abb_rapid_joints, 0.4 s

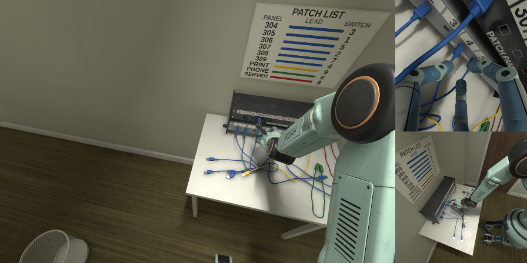R joints -3 35 120 12 -32 62, 576 4 114, 74 -7 -67, 17 -94 29, 26, tips 0 -21 147, 18 10 147, -19 11 147. Torso joints 266. Base. Camera 47 226 758, 61 13 -79, 21 -98 0
MoveAbsJ [-3.0,35.3,119.8,12.5,-31.5,61.7], vmax, fine, tool0;
g_MoveTo 26.4;
Set_thumb [0.0,-21.2,146.8];
Set_index [18.1,9.8,146.8];
Set_middle [-18.9,10.8,146.9];
Set_torso [265.7];
Set_base [0.0,0.0,0.0];

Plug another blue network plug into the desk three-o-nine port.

MoveAbsJ [-2.3,32.4,124.1,39.4,-34.3,51.4], vmax, fine, tool0;
g_MoveTo 25.2;
Set_thumb [0.0,-21.0,146.6];
Set_index [18.3,9.8,146.7];
Set_middle [-17.7,10.1,147.0];
